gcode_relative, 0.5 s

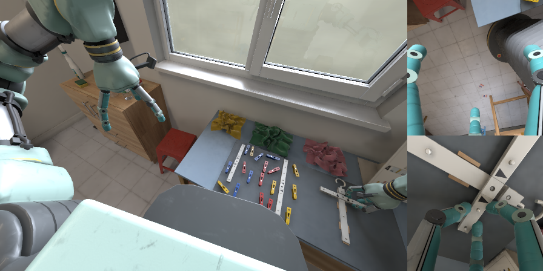R 443 -580 28, 2 2 -100, 98 -21 2, 27, tips 0 -15 149, 19 15 148, -20 15 147. L 339 298 419, 0 0 -100, 0 -100 0, 142, tips 0 82 147, 71 -41 147, -71 -41 147. Base. Camera 99 21 679, 62 18 -76, 28 -96 0

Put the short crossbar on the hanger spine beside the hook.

T1 G91 G1 X3.0 Y-0.7 Z-1.2 A-0.3 B0.2 C0.0 S25.0
T1 M100 (thumb) 0.0 -16.6 8.0
T1 M100 (index) 4.3 12.1 3.3
T1 M100 (middle) -3.0 11.2 2.1
